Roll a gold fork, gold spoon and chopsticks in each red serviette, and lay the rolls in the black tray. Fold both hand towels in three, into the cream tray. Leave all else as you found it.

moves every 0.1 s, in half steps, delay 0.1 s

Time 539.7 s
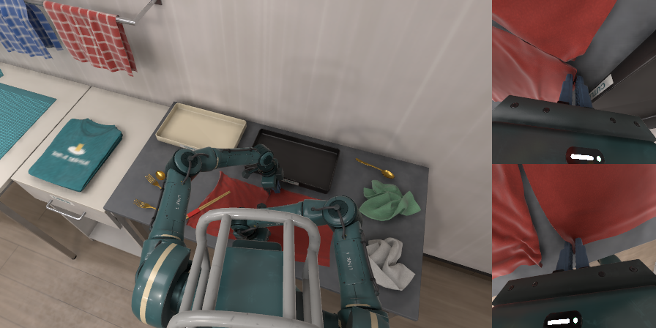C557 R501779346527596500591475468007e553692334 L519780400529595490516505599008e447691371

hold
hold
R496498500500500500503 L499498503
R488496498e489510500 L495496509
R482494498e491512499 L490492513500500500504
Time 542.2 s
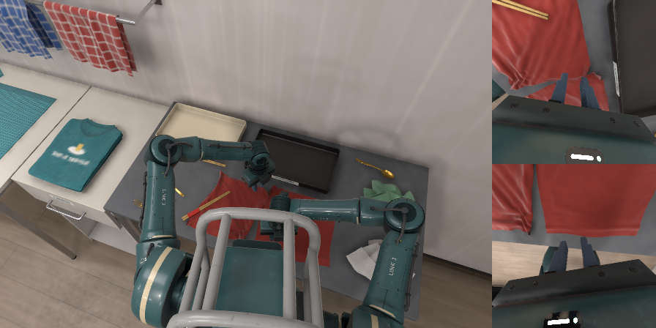C557 R515757344500600500600500502025e585681326 L500762394500600500581500559024e437673370

hold
hold
B505500500
B517499500
B532497500
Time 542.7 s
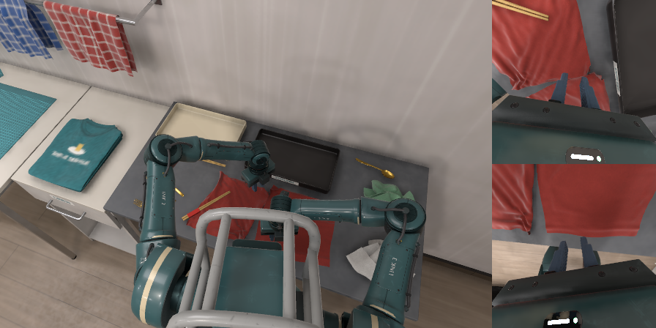C557 R515757345500600500600500502025e586681329 L500762395500600500581500559024e438673372

B544496500
B548496499
B541497499
B528498500
hold
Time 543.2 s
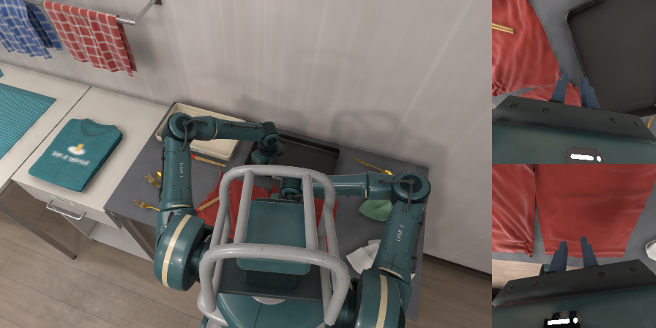C557 R524757365500600500600500502025e594681347 L509762415500600500581500559024e446673390

hold
hold
hold
hold
hold
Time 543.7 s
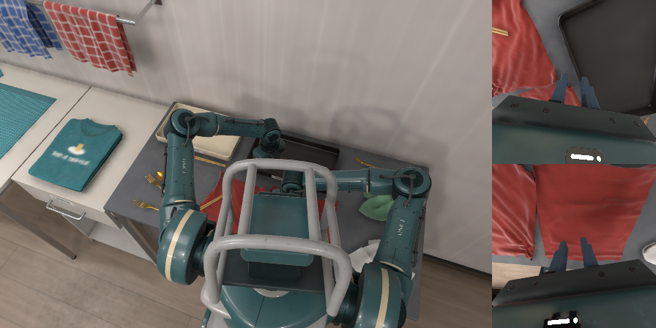C557 R524757367500600500600500502025e595681349 L510762417500600500581500559024e447673392

hold
R520498512502490499500 L484498491500514500500
R543496526504480499500 L467498483500528500500
R554494535506476498500 L456498476500532500500
R560492537507476495500 L451498474500532500500e442502490
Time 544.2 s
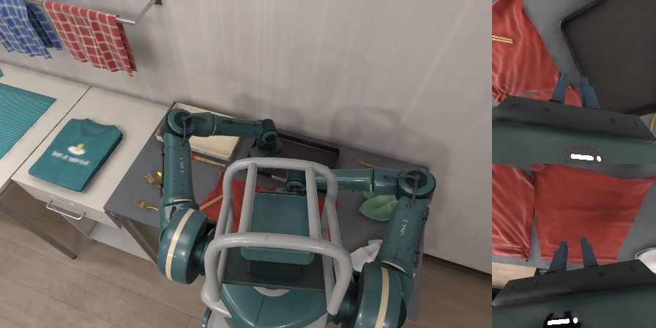C557 R529756369500600501600499509025e598681347 L507762415500600500586500550024e443672392

R565492541507476495500 L447496474500532500500e437508488
R569492544507476495500 L443496471500534500500e436508484
R573490544507476495500 L443496469500534500500e436502480
R576490545509476494500 L440498468498532501500
R577492547509476494500 L438498468498532501500e431514473
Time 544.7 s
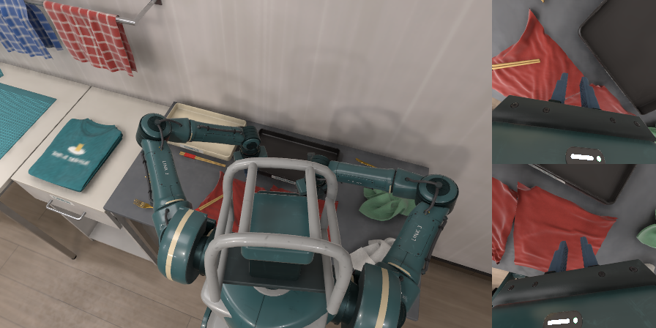C557 R547754381503600508595495531025e608679341 L492761407501600501598499521024e426673388

R577492547508476493500 L438496468500532500500e432518469
R577494547506478493500 L438498468501532502500e435514465
R574494546506480493500 L443498469501532502500
R573496544506480493500 L444498468498532501500e439522460
R570498541506480493500 L445500470498532501500e440526457
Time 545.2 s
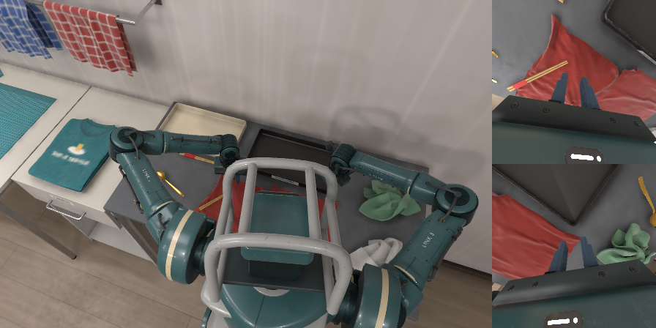C557 R569752395506598517584486552025e617679333 L474759398500600501599500487024e405678376

R568504542506482493500 L443504471500534500500
R567508540506482493500 L446506472500534500503
R572516541506484493500 L445512470501534502500e449526447
R573522542506484493500 L447514469501534502500e453530445
R573528544506484493500 L445518470498536501500
